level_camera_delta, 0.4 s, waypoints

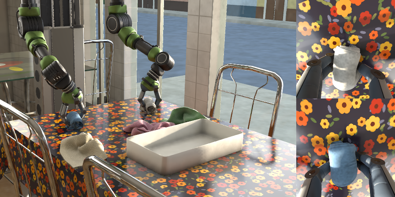R -311 588 1757, 0 100 0, -87 0 -49, 24, tips 0 -21 146, 12 19 146, -12 19 147. L 16 588 1997, 0 100 0, -96 0 -28, 19, tips 0 18 145, 12 -18 146, -12 -19 147. Base. Camera 1391, 0 26 97, 100 -2 0

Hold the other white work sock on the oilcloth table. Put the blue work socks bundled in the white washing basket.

R515452495500498500498t500501500i500499499m500498499 L503452486501499495499t500499500i500501500m500500500 B500500500
